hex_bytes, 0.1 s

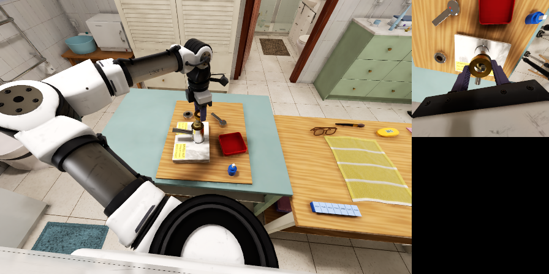R -22 420 440, 0 100 0, 40 -1 -92, 47. Camera 619, 0 79 61, 100 0 0

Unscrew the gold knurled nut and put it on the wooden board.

9027B58767FB8018AFA9E
